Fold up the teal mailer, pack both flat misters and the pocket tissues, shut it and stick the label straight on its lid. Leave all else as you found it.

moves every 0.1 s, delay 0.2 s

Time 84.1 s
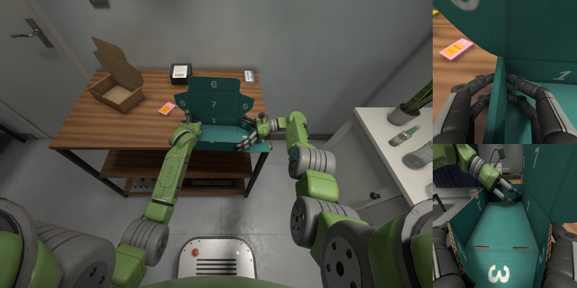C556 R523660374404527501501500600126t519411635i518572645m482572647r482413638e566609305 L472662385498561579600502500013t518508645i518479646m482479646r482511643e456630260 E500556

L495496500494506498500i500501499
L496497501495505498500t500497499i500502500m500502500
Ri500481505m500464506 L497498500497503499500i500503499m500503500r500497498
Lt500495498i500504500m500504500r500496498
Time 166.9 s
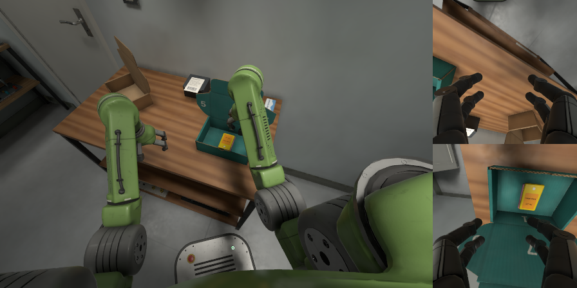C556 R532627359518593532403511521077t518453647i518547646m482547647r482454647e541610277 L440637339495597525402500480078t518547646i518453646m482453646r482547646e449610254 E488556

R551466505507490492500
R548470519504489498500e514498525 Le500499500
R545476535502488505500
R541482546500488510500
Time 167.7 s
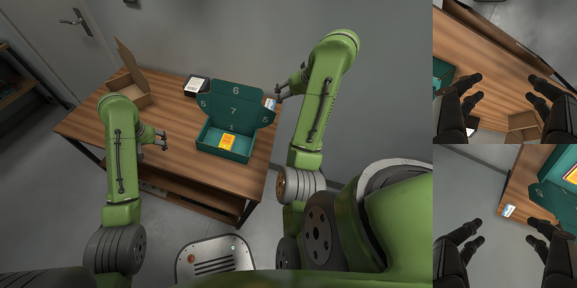C556 R570604375508586551401513494077t518453647i518547646m482547647r482453647e555605291 L440636339495597525402500480078t518547646i518453646m482453646r482547646e449610254 E488556

R500538541496510504500
R497543541496512503500
R495546541496513502500
R495546540496513502500
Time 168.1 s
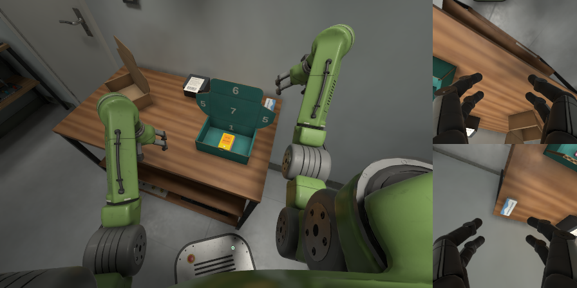C556 R574614394502589545400502500077t518453647i518547646m482547647r482453647e559603304 L440636339494597525402499480078t518547646i518453646m482453646r482547646e449610254 E488556

R495546540497513501500
R496546540497514501500
R495546540497514501500
R495543537497513501500
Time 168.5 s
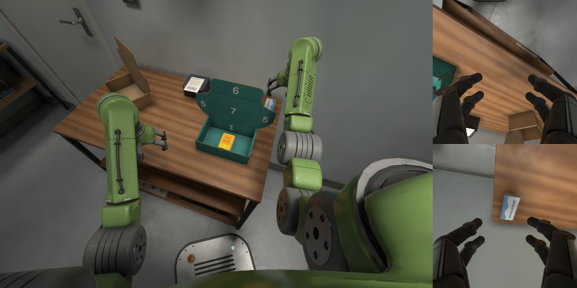C556 R573633411507592538402500518077t518453647i518547646m482547647r482453647e557602315 L440636339494597525402499480078t518547646i518453646m482453646r482547646e449610254 E488556

R496527523499508500500
hold
R498501499
hold
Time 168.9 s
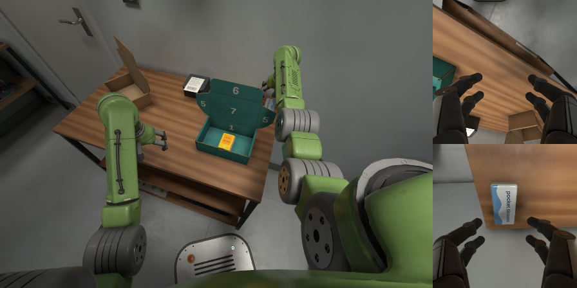C556 R572649425511594531406500534077t518453647i518547646m482547647r482453647e556594328 L440636338494597525402499480078t518547646i518453646m482453646r482547646e449610253 E488556

R499501498500500500500t500503500i500497500m500497500r500503500
R497509496497501501500t500509500i500491500m500492500r500509500
R496518493495501501500t500512500i500488500m500488500r500512500
R496524491494501502500t500512500i500488500m500488500r500512500
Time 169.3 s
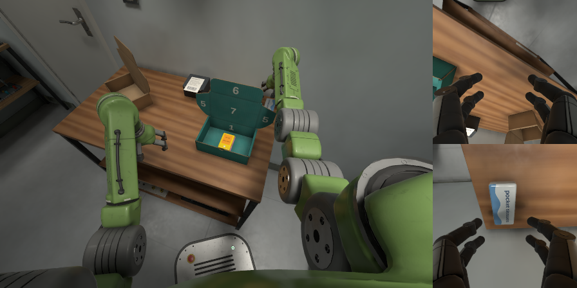C556 R572650425511594532406500534076t518454647i518546646m482547647r482454647e556595328 L440636339494597525402499480078t518547646i518453646m482453646r482547646e449610254 E488556

R497524491494500502500t500512500i500488500m500488500r500512500
R498520493495500502500t500507500i500493500m500492500r500507500
R499515495497500502500t500504499i500494499m500494499r500506499
R498514495t500505499i500491498m500491498r500509498
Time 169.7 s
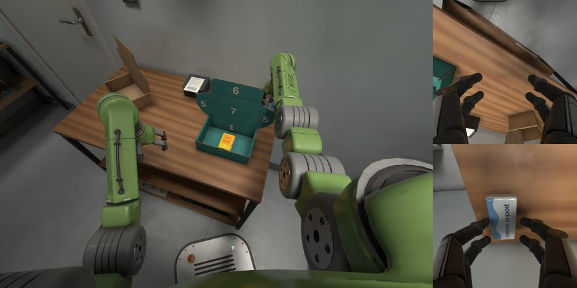C556 R571659422509597524406500535048t518469647i518533646m482533647r482468647e556593330 L440636338494597525402499480078t518547646i518453646m482453646r482547646e449610254 E488556

R498513496
R499512497t501505500
R499511497499500501500t501504500
hold
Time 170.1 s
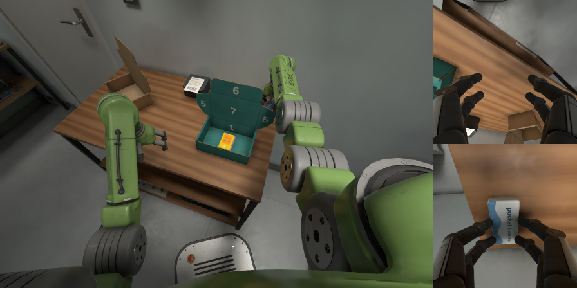C556 R570661423509597522406500535042t518473645i518531646m482523645r482477645e557591333 L440636339495597525402500480078t518547646i518453646m482453646r482547646e450610255 E488556

hold
hold
hold
hold
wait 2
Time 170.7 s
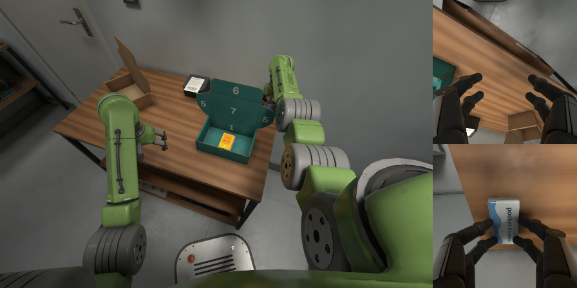C556 R570661423509597521406501535041t518473645i518531646m482522645r482479645e556590333 L440636339495597525402500480078t518547646i518453646m482453646r482547646e449610255 E488556

R498503495500499501500t500502500i500492499m500502500r500498500
R497497493500497501500t500495501i500501500m500509501r500490501
R497496494t500487502i500510501m500518502r500482502
R499496496t500486501i500513500m500518501r500481501
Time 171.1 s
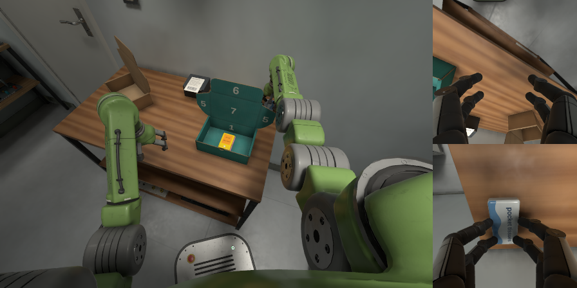C556 R570661422508597521406501535041t518473645i518530646m482522645r482479645e556590333 L440636339495597525402500480078t518547646i518453646m482453646r482547646e449610255 E488556

Rt501488501r500487501
Rt500495500i500506500m500506500
hold
Ri500501500
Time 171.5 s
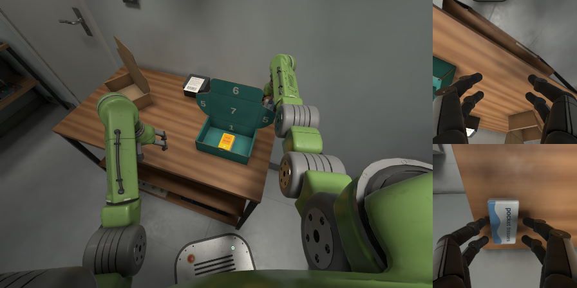C556 R569660420507597521406500533065t518459647i518540646m482540646r482460646e556593330 L440636338494597525402499480078t518547646i518453646m482453646r482547646e449610254 E488556

R499500499
R499501498
R499504498
R500507498
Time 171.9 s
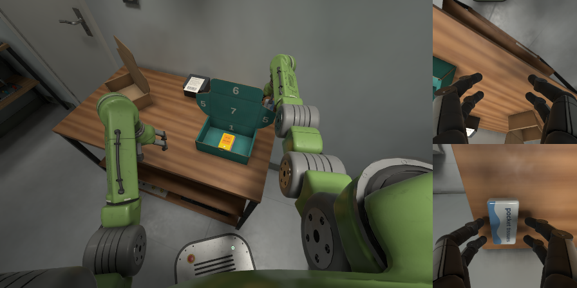C556 R569660420507597521406500533069t518457647i518542646m482542647r482458647e556593330 L440636338494597525402499480078t518547646i518453646m482453646r482547646e449610254 E488556

R500508498
R500507499
R499503499
hold
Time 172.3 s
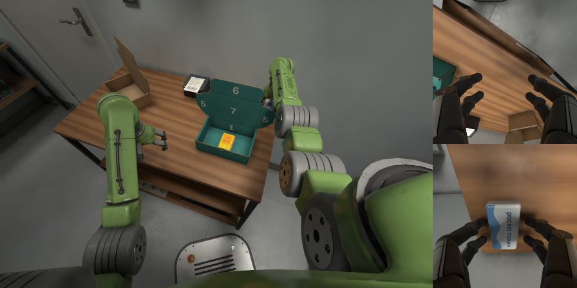C556 R569663420507597521406500533069t518457647i518542646m482542647r482458647e556593330 L440636338494597525402499480078t518547646i518453646m482453646r482547646e449610254 E488556

hold
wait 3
R499499497
hold
hold
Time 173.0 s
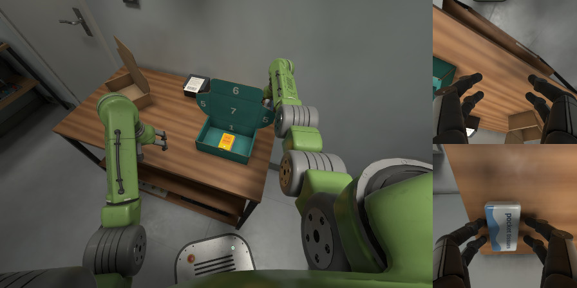C556 R569664420507597521406500533069t518457647i518542646m482542647r482458647e556593330 L440636338494597525402499480078t518547646i518453646m482453646r482547646e449610254 E488556

R499498498
hold
Rt500503500i500497500m500497500r500503500
R500499498t500508500i500491500m500492500r500508500
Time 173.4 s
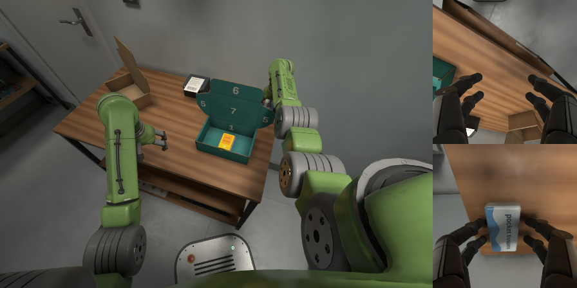C556 R569664420507597521406500533069t518457647i518542646m482542647r482458647e556594330 L440636338494597525402499480078t518547646i518453646m482453646r482547646e449610254 E488556

R501499498t500512500i500488500m500488500r500512500
Rt500512500i500488500m500488500r500512500
Rt500502500i500497500m500497500r500503500
Rt500505498i500492498m500493498r500508498
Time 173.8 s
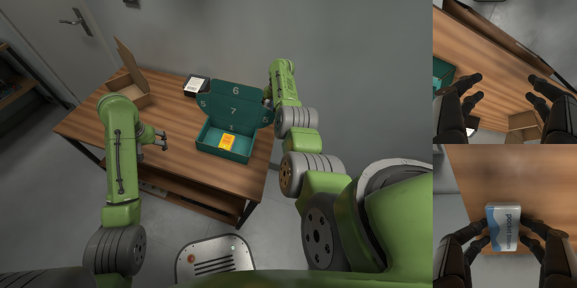C556 R569664420507597521406500533051t518467647i518533646m482533647r482466647e556594330 L440636338494597525402499480078t518547646i518453646m482453646r482547646e449610254 E488556

R500499498t500509498i500486497m500487497r500513497
Rt500510497i500485496m500485496r500515496
Ri500486497
Rm500488497
Ri500489498
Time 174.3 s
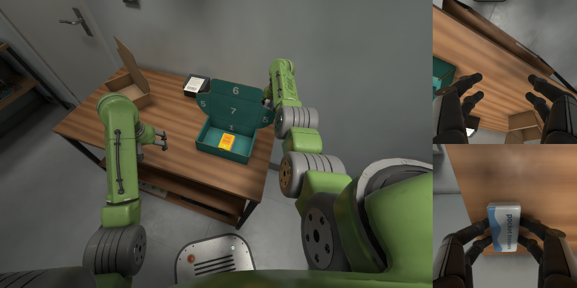C556 R570664420507597521406500533043t518470646i518529646m482529646r482470646e556594330 L440636338494597525402499480078t518547646i518453646m482453646r482547646e449610254 E488556

hold
hold
R499484496503500499500
R498468493505500498500
R498457486506498496500e495517478
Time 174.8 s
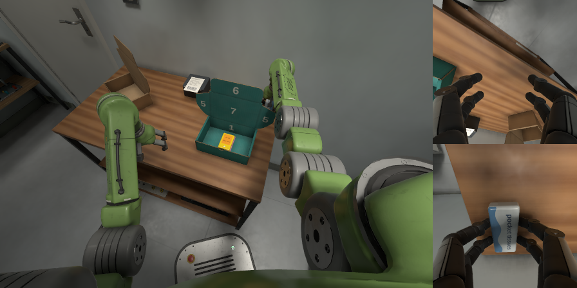C556 R570664420507597521406500533041t518471645i518528646m482528645r482471646e556594330 L440636338494597525402499480078t518547646i518453646m482453646r482547646e449610254 E488556

R499454480505496496500e495516478
R499451472504494495500
R500448467502493494500
R500446462501492494500
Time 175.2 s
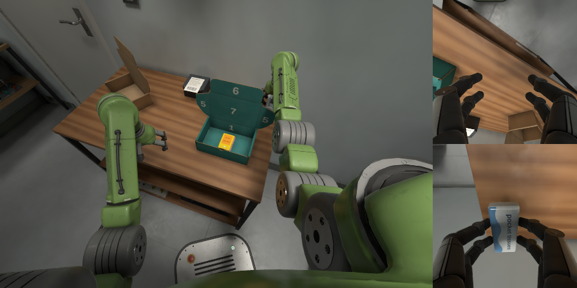C556 R569649415511595529405502530040t518471645i518528646m482528645r482472646e555602321 L440637338494597525402499480078t518547646i518453646m482453646r482547646e449610254 E488556

R500444459501491494500
R500444458500491493500
R500444458500491492500
R499446458500491492500
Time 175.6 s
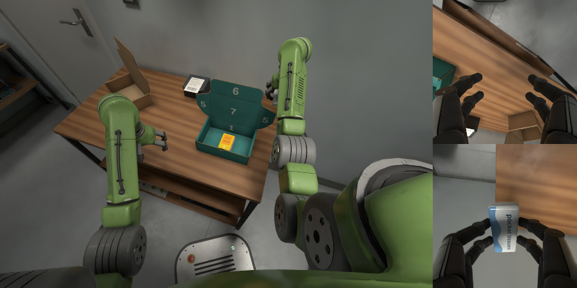C556 R570628401515593534402508520040t518471645i518528646m482528645r482472646e553603310 L440637339494597525402499480078t518547646i518453646m482453646r482547646e449610254 E488556

R498450457500490492500
R493463456500489491500
R487480455500488490500
R479500454501486488500
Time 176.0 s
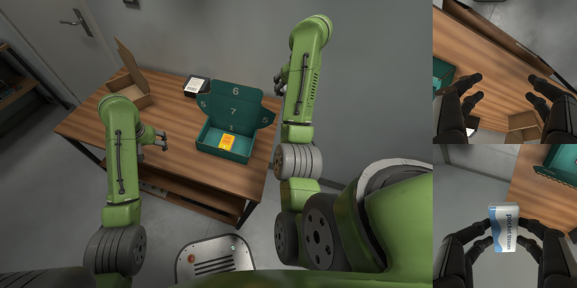C556 R570606384521590538402520507040t518471645i518528646m482528645r482472646e552599301 L440637339494597525402499480078t518547646i518453646m482453646r482547646e449610254 E488556

R473516453501484486500
R468529452500483484500
R466535452500484483500
R465537459500489488500e496533448
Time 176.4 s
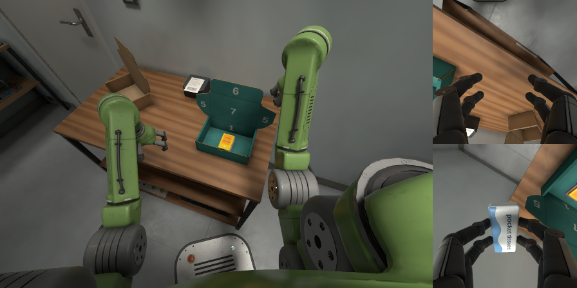C556 R562604366527585546407536489040t518471645i518528646m482528645r482472646e547607285 L440637339494597525402499480078t518547646i518453646m482453646r482547646e449610254 E488556

R463535469499495494500
R460533485498503504500
R457531500497511513500
R454529515495520521500
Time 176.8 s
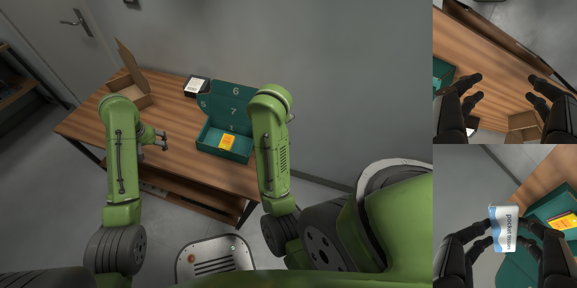C556 R548618349534579551418552475040t518471645i518528646m482528645r482472646e544622265 L440637339495597525402500480078t518547646i518453646m482453646r482547646e449610255 E488556

R453527523494527526500e486479532 Le500501500
R454526526493530526500
R458527525492529524500
R466531520493524519500
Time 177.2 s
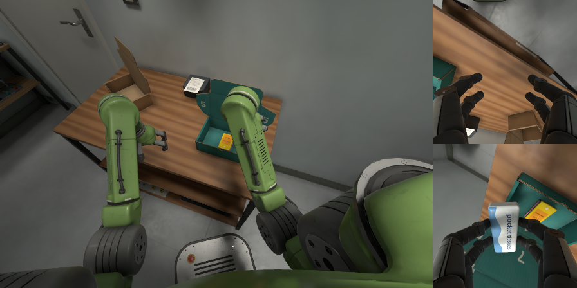C556 R529631353524589539404528496040t518471645i518528646m482528645r482472646e541617270 L440637339494597525402499480078t518547646i518453646m482453646r482547646e449611255 E488556

R475534515495518514500
R485539509497511509500
R493540504499505505500
R498532501
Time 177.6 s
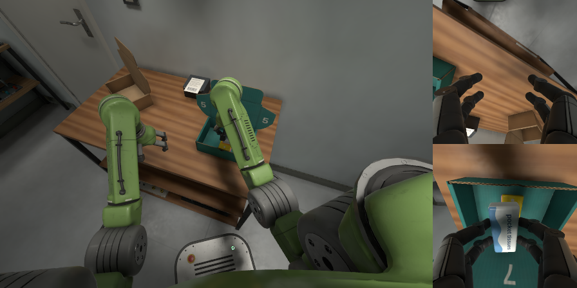C556 R515644361511597523404504529040t518471645i518528646m482528645r482472646e536612281 L440638339494597525402500480078t518547646i518453646m482453646r482547646e450611254 E488556

R500520499
R500509499t500506499i500489497m500490498
R500505499
hold
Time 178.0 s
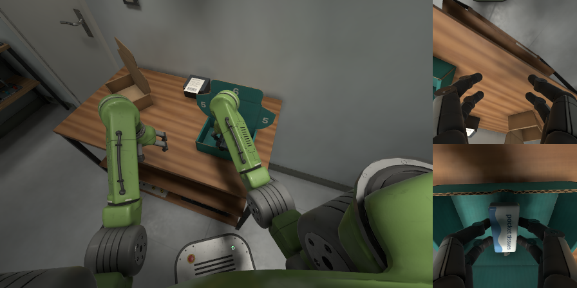C556 R513657363508597521406500533040t518471645i518528646m482528645r482472646e537617281 L440638339495597525402500480078t518547646i518453646m482453646r482547646e449611254 E488556

hold
hold
R500499499
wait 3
R501499500t500503500i500495499m500495499r500505499
Rt500499500i500499500m500499500r500501500
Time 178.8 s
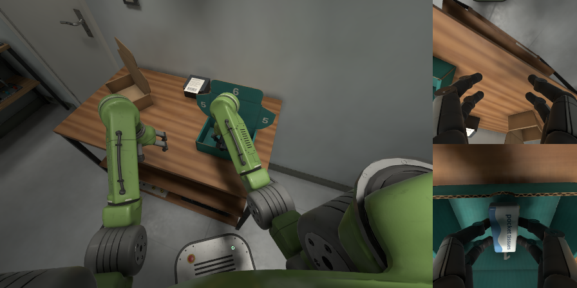C556 R513659363508597521406500533040t518471646i518527645m482528645r482471646e537618281 L440638339495597525402500480078t518547646i518453646m482453646r482547646e449611254 E488556

Ri500501500m500501500r500499500
R500500499t500499500i500502500m500502500r500499500
Rt500499500i500502500m500502500r500499500
R500498499t500498500i500502500m500502500r500498500
R500495499t500491500i500509500m500510500r500491500
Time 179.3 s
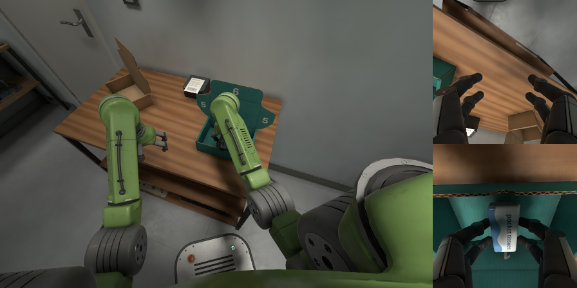C556 R513659363508597521406500533045t518469646i518530646m482530646r482469646e537618281 L440638339495597525402500480078t518547646i518453646m482453646r482547646e449611254 E488556

R500490499t500485500i500516500m500516500r500484500
R498477497501501500500t500484501i500517501m500517501r500484501
R495464496502502501500r500489500
R488459495504504503500
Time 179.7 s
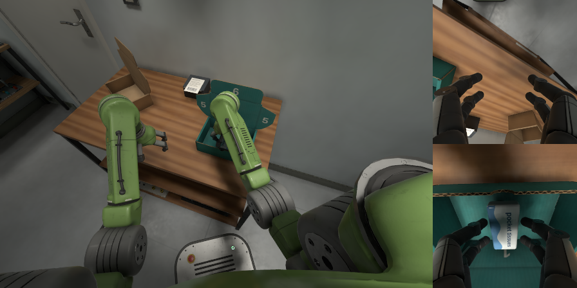C556 R513657363508597521406500533062t518460646i518538646m482539646r482461646e537617281 L440638339495597525402500480078t518547646i518453646m482453646r482547646e449611254 E488556

R481462495506507504500
R473467495509510506500e492494498
R470472495510511507500e491501497
R480483497507507505500e494503498
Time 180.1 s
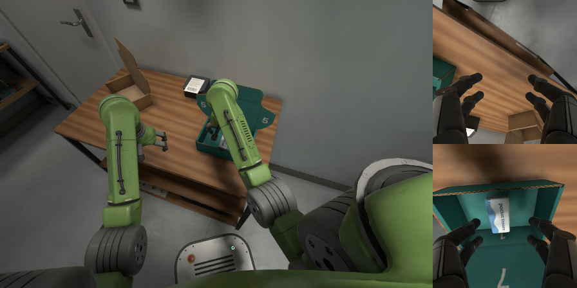C556 R508642361506596527408495538083t518450647i518549647m482550647r482450646e535611281 L440638339495597525402500480078t518547646i518453646m482453646r482547646e449611254 E488556

R492493499
hold
R501500499
hold
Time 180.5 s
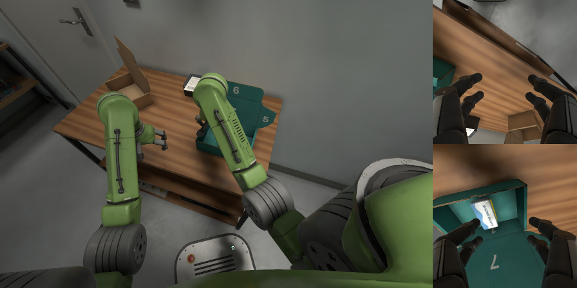C556 R500632361503593535413485547084t518450647i518550647m482550647r482450646e533610280 L440636339494597525402500480078t518547646i518453646m482453646r482547646e450610255 E488556

hold
hold
R501500499
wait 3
B500502497
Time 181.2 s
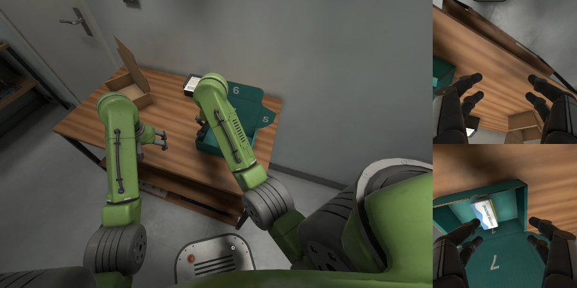C556 R500633361502594535413485547084t518450647i518550647m482550647r482450646e533610280 L440636339495597525402500480078t518547646i518453646m482453646r482547646e449610255 E488556

B499506487
B499514473
B499521458
B499528446
B498532436
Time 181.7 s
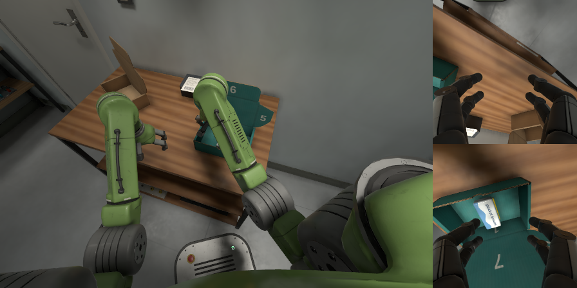C556 R499633360502594535413485547084t518450647i518550647m482550647r482450646e532610279 L440636339494597525402499480078t518547646i518453646m482453646r482547646e448610254 E488556

B498536429
B498538424
B499539423
B499539424
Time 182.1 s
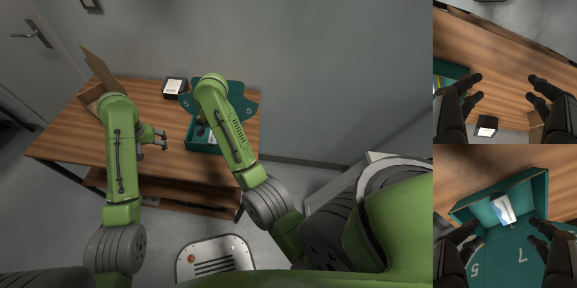C556 R500633361502594535413485547084t518450647i518550647m482550647r482450646e533610280 L440636339495597525402500480078t518547646i518453646m482453646r482547646e449610255 E488556

B499536428
B498532436
B499527446
B499521458
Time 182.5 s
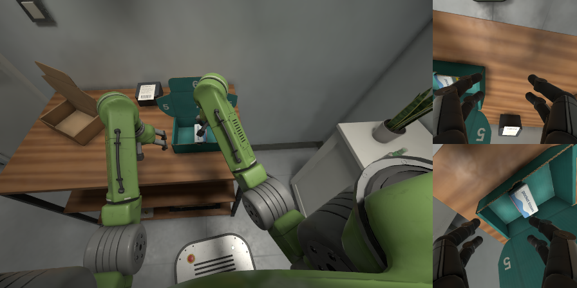C556 R500633361502594535413485547084t518450647i518550647m482550647r482450646e533610280 L440636339495597525402500480078t518547646i518453646m482453646r482547646e450610255 E488556

B499514472
B499506487
hold
hold
